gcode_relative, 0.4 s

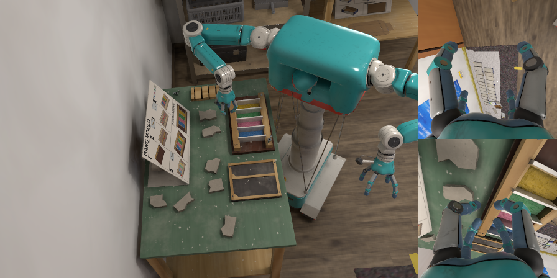R 319 -312 96, 11 3 -99, -19 98 1, 36, tips 0 -25 123, 25 0 123, 0 25 123, -25 0 123. L 399 419 145, 44 17 -88, -26 -92 -30, 124, tips 0 69 123, 68 0 123, 0 -69 123, -68 0 124. Base. Camera 1234 358 1509, -43 -38 -82, -54 84 -11

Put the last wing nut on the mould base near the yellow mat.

T1 G91 G1 X-11.1 Y-113.9 Z-1.0 A-1.0 B0.0 C-25.0 S36.1
T2 G91 G1 X0.0 Y0.0 Z0.0 A0.0 B0.0 C0.0 S123.6
